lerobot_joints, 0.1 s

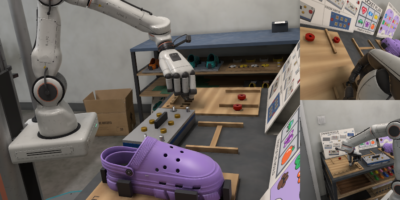R joints -8 6 115 -62 68 83, 570 -51 828, 1 1 -100, 34 -94 0, 3, tips 24 48 154, 26 83 156, 9 62 100, -14 57 90, -30 56 81. Torso joints 333. Base. Camera 481 -1199 1224, -3 95 -31, 99 0 -11
{"j1.pos": -8.3, "j2.pos": 6.1, "j3.pos": 115.4, "j4.pos": -62.2, "j5.pos": 68.2, "j6.pos": 83.3, "grip.pos": 2, "thumb_x.pos": 24.3, "thumb_y.pos": 48.3, "thumb_z.pos": 153.8, "index_x.pos": 25.8, "index_y.pos": 83.2, "index_z.pos": 156.1, "middle_x.pos": 8.8, "middle_y.pos": 62.0, "middle_z.pos": 100.1, "ring_x.pos": -14.1, "ring_y.pos": 57.0, "ring_z.pos": 90.0, "little_x.pos": -29.9, "little_y.pos": 55.6, "little_z.pos": 80.8, "t1.pos": 333.3, "forward.pos": 0.0, "left.pos": 0.0, "turn_left.pos": 0.0}

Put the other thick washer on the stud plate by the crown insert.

{"j1.pos": -7.4, "j2.pos": 3.2, "j3.pos": 113.3, "j4.pos": -61.5, "j5.pos": 72.2, "j6.pos": 77.3, "grip.pos": 0, "thumb_x.pos": 24.4, "thumb_y.pos": 52.3, "thumb_z.pos": 152.8, "index_x.pos": 26.4, "index_y.pos": 80.1, "index_z.pos": 154.7, "middle_x.pos": 8.8, "middle_y.pos": 62.0, "middle_z.pos": 96.1, "ring_x.pos": -14.2, "ring_y.pos": 57.1, "ring_z.pos": 86.9, "little_x.pos": -28.9, "little_y.pos": 56.6, "little_z.pos": 77.8, "t1.pos": 333.2, "forward.pos": 0.0, "left.pos": -0.2, "turn_left.pos": 0.0}
